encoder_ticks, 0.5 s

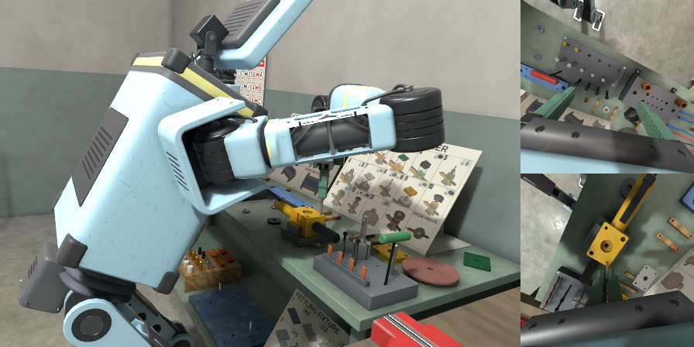R joints 139 44 -98 128 -75 87 -53, 383 -166 134, 2 -2 -100, 70 71 0, 4. L joints 157 79 -93 122 -64 115 -119, 345 386 256, 0 0 -100, -21 98 0, 110. Torso joints 387. Base. Camera -225 -911 407, 48 84 -24, 88 -48 7
3634,2552,930,3509,1191,3036,1448,4,3832,2944,985,3433,1318,3351,691,110,387,0,0,2048

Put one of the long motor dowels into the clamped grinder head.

3634,2552,930,3509,1191,3036,1449,15,3832,2944,985,3433,1318,3351,691,110,387,0,0,2048
